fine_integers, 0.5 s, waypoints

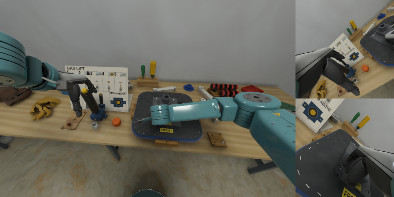R 485 -36 852, 0 0 -100, 100 -8 0, 0, tips 18 34 107, 19 54 108, 7 44 67. L 416 225 1081, 0 0 -100, -100 0 0, 96, tips 15 12 123, 21 -106 124, 4 -106 125. Base. Camera 162 1 1336, 72 1 -69, 1 -100 0
48498,-3596,85245,-23109,-21275,-1,0,1751,3407,10674,1869,5425,10847,682,4361,6724,41565,22519,108063,22223,-22196,9,9600,1520,1200,12309,2118,-10567,12424,410,-10621,12529,0,0,0

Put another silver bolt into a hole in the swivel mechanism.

48498,-3596,84645,-23106,-21275,5,59,1780,3698,10530,1884,5189,10793,676,4361,6712,41600,22490,107996,22223,-22194,12,9600,1520,1200,12309,2118,-10567,12424,410,-10621,12529,-22,-52,-1
